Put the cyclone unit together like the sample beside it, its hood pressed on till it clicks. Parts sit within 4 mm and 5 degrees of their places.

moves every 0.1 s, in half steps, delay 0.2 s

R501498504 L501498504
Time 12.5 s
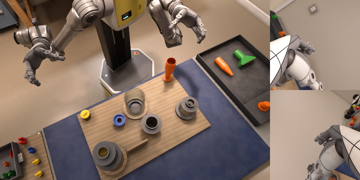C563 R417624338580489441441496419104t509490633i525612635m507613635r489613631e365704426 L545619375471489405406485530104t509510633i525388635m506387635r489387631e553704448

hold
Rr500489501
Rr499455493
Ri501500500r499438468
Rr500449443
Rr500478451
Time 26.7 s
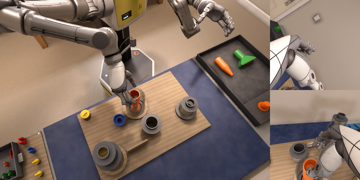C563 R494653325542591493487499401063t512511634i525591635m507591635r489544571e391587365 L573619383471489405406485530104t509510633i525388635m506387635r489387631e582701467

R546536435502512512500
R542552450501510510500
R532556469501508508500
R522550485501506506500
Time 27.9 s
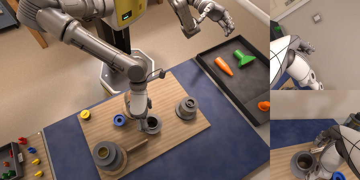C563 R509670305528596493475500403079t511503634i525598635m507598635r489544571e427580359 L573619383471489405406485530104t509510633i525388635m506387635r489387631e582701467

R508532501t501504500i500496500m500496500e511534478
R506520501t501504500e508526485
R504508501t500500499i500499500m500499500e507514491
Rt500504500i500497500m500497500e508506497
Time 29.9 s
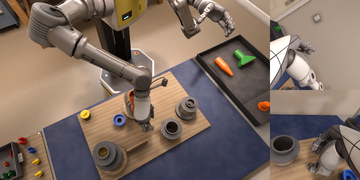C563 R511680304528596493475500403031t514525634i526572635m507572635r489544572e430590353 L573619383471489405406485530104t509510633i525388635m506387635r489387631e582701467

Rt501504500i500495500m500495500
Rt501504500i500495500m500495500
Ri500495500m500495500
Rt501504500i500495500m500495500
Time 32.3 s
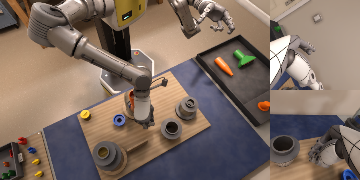C563 R511680304528596493475500403000t518544634i525555635m507554635r489545565e430590353 L573619383471489405406485530104t509510633i526388635m506387635r488455594e582701467

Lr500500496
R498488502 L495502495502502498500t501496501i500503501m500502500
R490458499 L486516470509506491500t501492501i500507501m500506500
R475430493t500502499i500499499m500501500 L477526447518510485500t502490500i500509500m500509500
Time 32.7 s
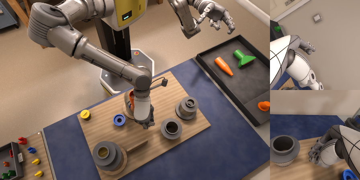C563 R511680304528596493475500403000t518544634i525555635m507554635r489545565e430590353 L573619382471489405406485530104t509510633i526388635m506387635r489456572e582701467

R454416488t498489502i502513503m501514503r500500502e435490513 L471530435522512481500t501496500i500509500m500510500e520472487
R439414484t495469502i502532503m501530503r500499505e423496514 L471530433524514481500t500497500i500502499m500505500e524464485
R433416479t494461500i501540500m499540500r500499505e422500517 L471532433526514480500m501500500e524462481
R430418477t495471498i499528497m499531498r500499504e425506516 L473530437525514478500t501486501i500505501m500505500r500500499
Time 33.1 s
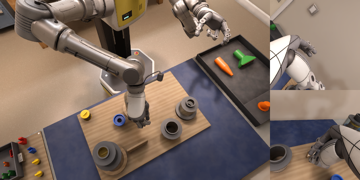C563 R504666302528596493475500403009t516538635i527563637m508563637r489544567e421587355 L568626370464506407407491536086t510501634i526399636m506398635r489456571e584698464

R426422478i498515497 L476528439525514478500t500499500i500502500m500502500r501500500
R424428478 L476526441525514478500t500496500i500504500m500504500
R422434476 L474526443525516478500t499505499i500499499m500499500r500500501
R420440476 L474526443525516478500
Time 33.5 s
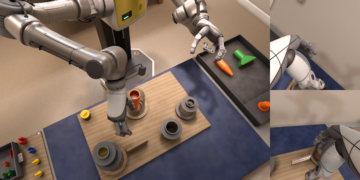C563 R489649297528596493475500403079t511504634i526598636m507599636r489543571e403588360 L562633356457529414410498544077t511494635i526402636m507401635r489456571e588689459

R420448476 L474526441525514478500i500498500
R420454474 L474526443523514479500e501442460
R418458475 L474526443524514481500e499442460
R420466476 L476526443526514480500
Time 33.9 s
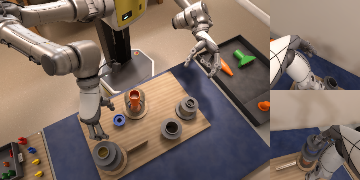C563 R471637291528596493475500403081t511503634i525600635m507600635r489543572e389593364 L556641343455551427416503554081t511497634i526400635m507400635r489456571e589678452

R431478481 L474526441525514478500
R448490487 L472526441523514479500
R475496493 L472528439523514479500
L472530439525514478500e469422450
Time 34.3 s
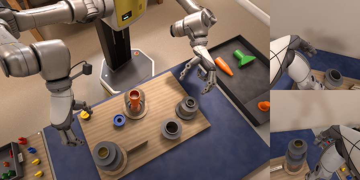C563 R455631286528596493475500403081t511503634i525600635m507600635r489543572e379600366 L551648330457570443423504564081t511498634i526400635m507400635r489456571e588666442

L469532438525514478500e463412449
L471532435523514479500e442426443
L467534432523514479500e417438439
L465536432521512479500e399446439
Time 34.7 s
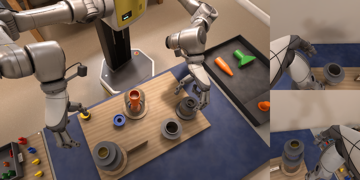C563 R453631285528596493475500403081t511503634i525600635m507600635r489543572e378601367 L545656317464585462431503572081t511498634i526400635m507400635r489456571e581651432

L468536442518510481500e396456449
L476532459512508486500e412464461
R501496506 L489516481505504491500e449478479
hold
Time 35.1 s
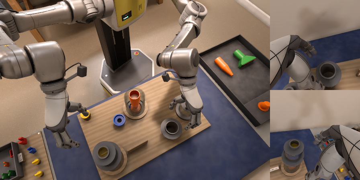C563 R453631284528596493475500403081t511503634i525600635m507600635r489543572e378601367 L538665304474594480438500579081t511498634i526400635m507400635r489456571e562639420

hold
hold
hold
hold
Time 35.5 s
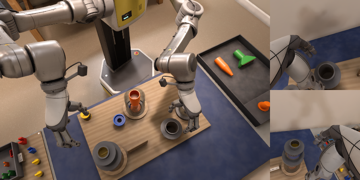C563 R453631285528596493475500403081t511503634i525600635m507600635r489543572e378601367 L538666302476595481439500579081t511498634i526400635m507400635r489456571e557636418

L497498504
hold
hold
L492522499t500499500i500501500m500501500e487496494
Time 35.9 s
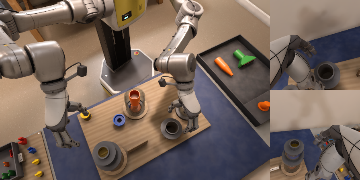C563 R453631285528596493475500403081t511503634i525600635m507600635r489543572e378601367 L537666302476595481439500579081t511498634i526400635m507400635r489456571e557636418

L485546492500500502500t501496500i500504500m500504500e479496493
L487550492t501495500i500505500m500505500e476500489
L489544493t501495500i500505500m500505500e477500491
L492534497t501495500i500505500m500505500e479502493
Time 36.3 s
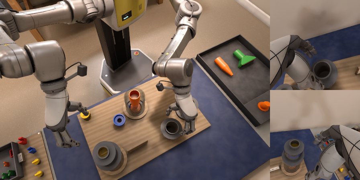C563 R453631285528596493475500403081t511503634i525600635m507600635r489543572e378601367 L535673300475595481439500579076t511495634i526403635m507403635r489456571e555636418

L494520501t500496500i500502500m500502500r500500499e481504492
L496508503t500499500i500501500m500501500r500501500
L499502504t500497500i500502500m500502500r500501500
Lt500499500i500501500m500501500r500500501
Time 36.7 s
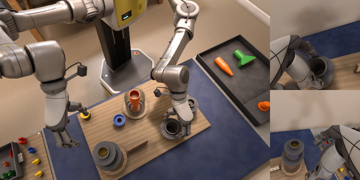C563 R453631285528596493475500403081t511503634i525600635m507600635r489543572e378600367 L533680299475595481439500579066t512490634i526408635m507408635r489456571e553636417

Lt500499500i500502500m500501500r500499500
Lt501496500i500504500m500504500
Li500505500m500505500
Lt501495500i500505500m500505500
Lt501496500i500505500m500505500
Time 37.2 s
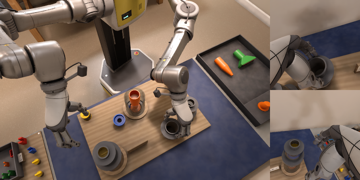C563 R453631285528596493475500403081t511503634i525600635m507600635r489543572e378600367 L533680299475595481439500579061t512488634i526411635m507410635r489456571e553636417

Lt500501500i500505500m500505500
Lt500497500i500501500m500501500
Lt501489499i500503500m500503499r500500498
Lt501481498i499505499m500505498r500500497
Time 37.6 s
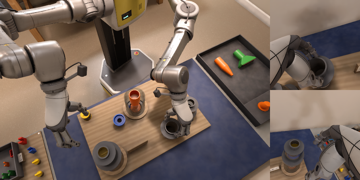C563 R453631285528596493475500403081t511503634i525600635m507600635r489543572e378600367 L533680299475595481439500579053t513485634i526416635m507415636r489456571e553636417

Lt501482498i499507499m500507498r500500497
Lt501482497i499510499m500510498r500500497
Lt501483497r500500497
Lt501483497r500500497
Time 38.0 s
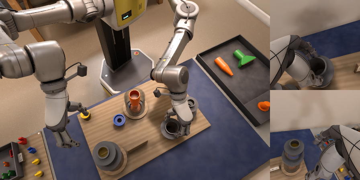C563 R453631285528596493475500403081t511503634i525600635m507600635r489543572e378600367 L533680299475595481439500579051t513482634i526415635m507415635r489456569e553636417

Lt501483497r500499497
Lt501482497r500499497
Lt501482497r500499497
Lt501482497r500499497
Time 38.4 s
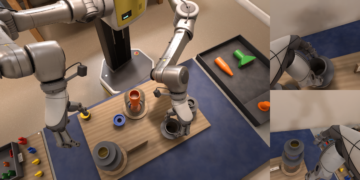C563 R453631285528596493475500403081t511503634i525600635m507600635r489543572e378600367 L533680299475595481439500579051t513483634i526416636m507415635r489456565e553636417

Lt501482497
L503498506t501482497r500499499
Lt501482497r500499499
Lt501482497
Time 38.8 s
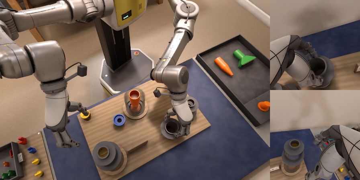C563 R453631285528596493475500403081t511503634i525600635m507600635r489543572e378600367 L533680299475595481439500579051t513483634i526416636m507416635r489454561e553636417

Lt501482497
Lt501482497
L499486504t501482497
L499466504t501482497e491468495
Re504498497 L495438509t501482497e494440499
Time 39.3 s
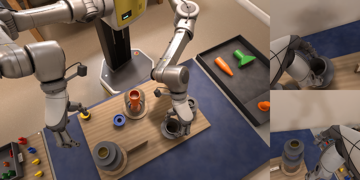C563 R453631285528596493475500403081t511503634i525600635m507600635r489543572e378600367 L534680299475595481439500579051t513483634i526416636m507416635r489453560e553636417

L490412513t501482497e496416501
L483400521t501482497e497412506
L471398528500502500500t501482497e495424505
L460404536t501482497e497438506
